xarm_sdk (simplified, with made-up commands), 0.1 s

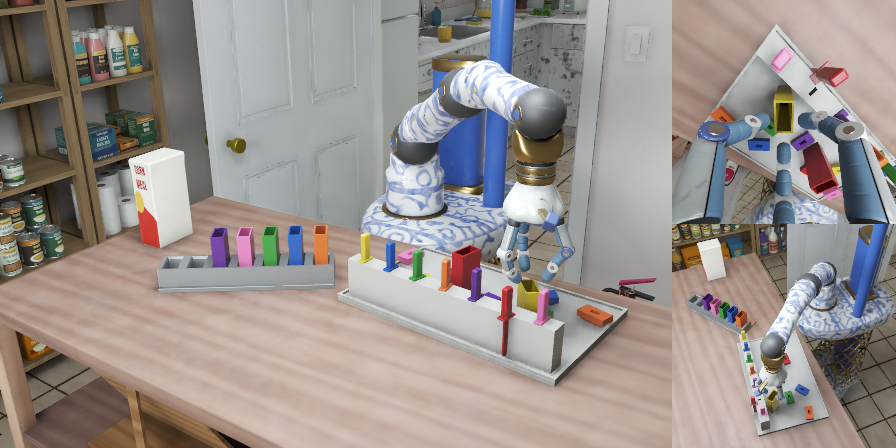R 482 456 1098, 2 2 -100, 12 -99 -1, 38, tips 0 -27 146, 23 13 146, -24 13 146. Base. Camera 1477 826 1611, -74 -56 -38, -59 81 -4
arm.set_servo_cartesian([482.4, 455.7, 1098.3, -179.2, -1.4, 7.1])
arm.set_gripper_position(227)
arm.move_thumb(0.0, -26.9, 146.3)
arm.move_index(23.2, 13.4, 146.3)
arm.move_middle(-23.7, 13.3, 146.3)
base.move(0.0, 0.0, 0.0)

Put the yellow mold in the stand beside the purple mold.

arm.set_servo_cartesian([481.9, 454.8, 1078.9, -180.0, -0.1, 7.1])
arm.set_gripper_position(258)
arm.move_thumb(0.0, -29.4, 146.3)
arm.move_index(25.8, 15.2, 146.3)
arm.move_middle(-25.5, 15.1, 146.3)
